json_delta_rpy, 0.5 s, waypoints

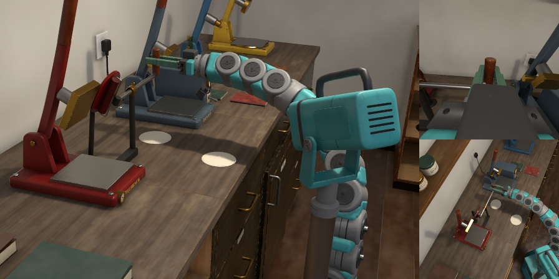R 628 263 1048, 71 70 1, 70 -71 0, 22. Camera -856 856 1485, 81 -43 -39, -46 -89 4

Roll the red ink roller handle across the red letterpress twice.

{"arm": {"position": {"x": -46.1, "y": 48.0, "z": -0.1}, "rotation": {"roll": -0.4, "pitch": 0.2, "yaw": 0.3}, "grip": 0.00}}
